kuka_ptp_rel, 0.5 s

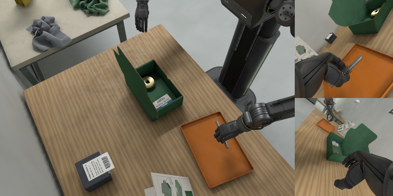R joints 46 84 -63 119 -78 36 146, 431 -269 954, 9 11 -99, 57 81 14, 46, tips 12 10 105, 17 69 105, 3 68 105, -11 69 102, -23 71 91. L joints 24 85 -52 109 69 -28 9, 445 377 871, 1 0 -100, -93 37 -1, 14, tips 14 -29 103, 17 -56 105, 4 -56 105, -11 -56 102, -23 -53 92. Torso joints 754. Base. Camera 864 566 1872, -21 -45 -87, -85 52 -6

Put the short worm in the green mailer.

R: PTP_REL {A1 -0.01, A2 0.05, A3 0.00, A4 0.05, A5 0.00, A6 -0.03, A7 0.01}
R: GRIP(46.3)
L: PTP_REL {A1 12.61, A2 -13.30, A3 -3.93, A4 -0.87, A5 7.74, A6 -11.54, A7 -17.55}
L: GRIP(0.0)
L: SET_thumb({thumb_x -1.1, thumb_y 0.4, thumb_z 0.7})
L: SET_ring({ring_x 0.9, ring_y 0.5, ring_z 0.4})
